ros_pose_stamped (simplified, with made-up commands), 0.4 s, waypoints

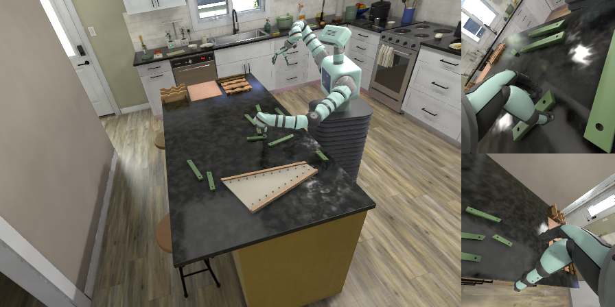R 378 -156 342, 0 0 -100, 98 -20 0, 81, tips 13 -10 103, 18 89 104, 3 90 105. L 555 284 38, 0 0 -100, 8 100 0, 42, tips 13 -12 104, 18 -67 105, 4 -66 105. Base. Camera 673 1664 976, 7 -79 -61, -99 1 -12
right_pose: {position: {x: 0.3778, y: -0.1556, z: 0.3418}, orientation: {x: -0.774, y: -0.634, z: -0.002, w: 0.001}}
right_gripper: {position: 0.0806}
right_thumb: {thumb_x: 0.0126, thumb_y: -0.0103, thumb_z: 0.1033}
right_index: {index_x: 0.0178, index_y: 0.0890, index_z: 0.1043}
right_middle: {middle_x: 0.0034, middle_y: 0.0896, middle_z: 0.1053}
left_pose: {position: {x: 0.5553, y: 0.2840, z: 0.0380}, orientation: {x: 0.042, y: 0.999, z: -0.002, w: 0.000}}
left_gripper: {position: 0.0420}
left_thumb: {thumb_x: 0.0128, thumb_y: -0.0119, thumb_z: 0.1044}
left_index: {index_x: 0.0177, index_y: -0.0667, index_z: 0.1051}
left_middle: {middle_x: 0.0035, middle_y: -0.0663, middle_z: 0.1048}
base: {forward: 0.0000, left: 0.0000, turn_left: 0.000}

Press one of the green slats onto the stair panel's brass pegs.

right_pose: {position: {x: 0.3780, y: -0.1560, z: 0.3416}, orientation: {x: -0.774, y: -0.633, z: -0.002, w: 0.001}}
left_pose: {position: {x: 0.6060, y: 0.2694, z: 0.0355}, orientation: {x: 0.011, y: 1.000, z: 0.002, w: 0.000}}
left_thumb: {thumb_x: 0.0123, thumb_y: -0.0121, thumb_z: 0.1039}
left_index: {index_x: 0.0177, index_y: -0.0669, index_z: 0.1051}
left_middle: {middle_x: 0.0035, middle_y: -0.0660, middle_z: 0.1048}
